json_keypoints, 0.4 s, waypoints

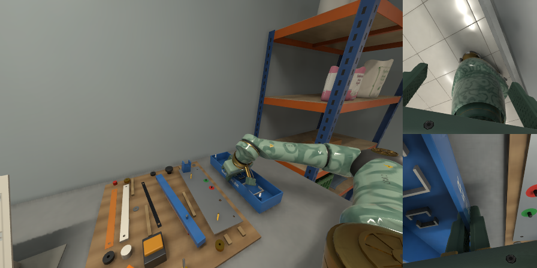R 474 -504 36, 41 -15 -90, 34 94 0, 4. L 331 349 63, -7 0 -100, 49 -87 -3, 110. Base. Head -46 20. Camera 222 -68 423, 65 -67 -35, -72 -70 0
{"right": {"points": [425.1, -486.5, 144.1, 469.7, -515.3, 35.9, 477.8, -492.8, 35.9]}, "left": {"points": [339.4, 349.5, 182.3, 362.7, 292.4, 60.5, 298.6, 405.4, 64.7]}, "base": [0.0, 0.0, 0.000], "head": [-0.800, 0.355]}

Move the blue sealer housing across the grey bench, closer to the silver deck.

{"right": {"points": [424.5, -483.7, 139.2, 468.9, -513.1, 31.1, 475.7, -494.1, 30.7]}, "left": {"points": [338.0, 351.1, 182.7, 362.0, 293.6, 61.3, 297.9, 406.7, 64.7]}, "base": [-0.2, -0.2, -0.001]}
